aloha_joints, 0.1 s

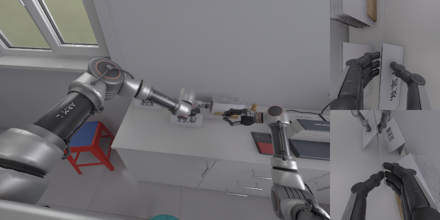R joints 25 22 2 90 71 -84 2, 668 -302 80, 41 73 -54, 87 -14 47, 0, tips 0 -10 145, 23 4 146, 0 4 146, -23 4 146. L joints 94 0 -125 83 69 -35 94, 665 -114 77, 35 -34 -87, -92 4 -39, 21, tips 0 21 144, 23 -18 146, 0 -18 147, -23 -18 146. Torso joints 643. Base. Camera 130 9 645, 70 8 -71, 12 -99 0
[1.635, 0.004, -2.185, 1.457, 1.211, -0.609, 1.647, 0.17, 0.000, 0.021, 0.144, 0.023, -0.018, 0.146, 0.000, -0.018, 0.147, -0.023, -0.018, 0.146, 0.438, 0.393, 0.042, 1.566, 1.231, -1.467, 0.039, 0.00, 0.000, -0.010, 0.145, 0.023, 0.004, 0.146, 0.000, 0.004, 0.146, -0.023, 0.004, 0.146, 0.643, 0.000, 0.000, 0.000]

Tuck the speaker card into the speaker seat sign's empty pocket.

[1.633, 0.003, -2.187, 1.455, 1.202, -0.607, 1.651, 0.05, 0.000, 0.009, 0.140, 0.023, -0.010, 0.144, 0.000, -0.010, 0.144, -0.023, -0.013, 0.145, 0.431, 0.364, 0.016, 1.596, 1.200, -1.449, 0.072, 0.00, 0.000, 0.001, 0.140, 0.023, 0.000, 0.144, 0.000, -0.005, 0.142, -0.023, 0.000, 0.145, 0.643, 0.000, 0.000, 0.000]
